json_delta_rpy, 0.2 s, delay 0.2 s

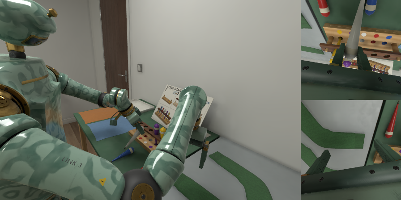R 539 -228 172, -2 0 -100, -56 83 2, 110. L 469 38 145, 47 2 -88, -8 100 -2, 29. Base. Camera 264 -565 520, 37 87 -32, 92 -38 2

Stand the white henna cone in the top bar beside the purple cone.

{"left": {"position": {"x": 14.0, "y": 10.5, "z": 15.0}, "rotation": {"roll": 0.5, "pitch": -7.8, "yaw": -0.6}, "grip": 0.24}}
